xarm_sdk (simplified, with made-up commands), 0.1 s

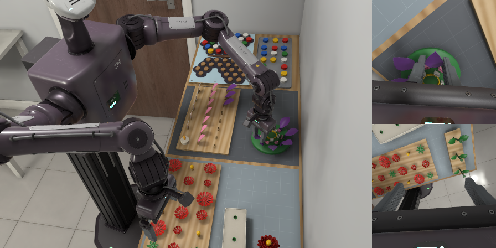R 441 -309 378, 0 0 -100, 0 -100 0, 110. L 536 267 81, -4 -3 -100, -89 46 2, 30. Base. Camera 756 -654 1191, -35 59 -73, 91 40 -11
right.set_servo_cartesian([441.2, -308.5, 377.6, -179.9, 0.1, 0.0])
right.set_gripper_position(850)
left.set_servo_cartesian([535.5, 266.6, 80.9, 178.8, -2.5, -117.5])
left.set_gripper_position(230)
base.move(0.0, 0.0, 0.0)

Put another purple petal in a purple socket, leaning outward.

right.set_servo_cartesian([441.0, -308.4, 377.7, -179.9, 0.1, 0.0])
left.set_servo_cartesian([534.5, 265.9, 71.1, 179.0, -2.2, -117.6])
left.set_gripper_position(203)
